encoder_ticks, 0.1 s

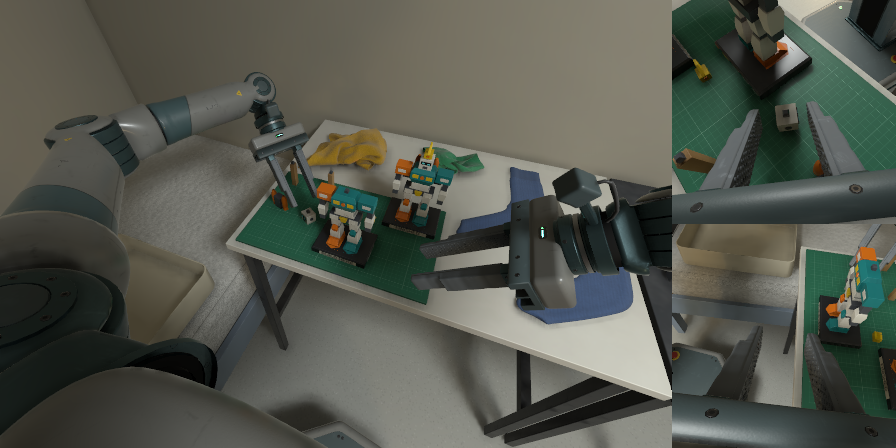R joints 131 22 -139 135 -131 -7 48, 402 51 209, -10 74 -66, 99 13 0, 47. L joints 65 61 -68 79 -59 94 -98, 549 379 68, -29 -62 -73, -91 42 0, 50. Torso joints 613. Camera 123 41 576, 57 33 -75, 50 -87 0
3543,2303,466,3579,560,1970,2598,47,2791,2743,1270,2950,1376,3118,932,50,613

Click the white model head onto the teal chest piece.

3543,2303,466,3579,560,1970,2598,47,2756,2744,1266,2976,1364,3071,933,50,613
